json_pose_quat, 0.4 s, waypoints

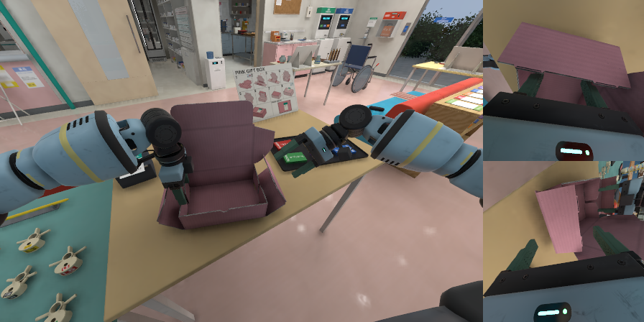R 554 -216 913, -1 77 -64, -2 64 77, 108. L 549 107 867, -2 0 -100, 100 -1 -2, 72. Base. Head -9 41. Camera 217 -14 1252, 74 -12 -66, -16 -99 0
{"right": {"position": [0.554, -0.216, 0.913], "rotation": [0.002, -0.012, 0.906, 0.424], "gripper": 0.108}, "left": {"position": [0.549, 0.107, 0.867], "rotation": [0.006, -0.709, -0.705, 0.008], "gripper": 0.072}, "base": [0.000, 0.000, 0.000], "head": [-0.165, 0.721]}

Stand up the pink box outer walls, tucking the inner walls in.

{"right": {"position": [0.555, -0.171, 0.872], "rotation": [0.002, -0.011, 0.906, 0.422]}, "left": {"position": [0.550, 0.107, 0.861], "rotation": [0.009, -0.710, -0.704, 0.012]}}
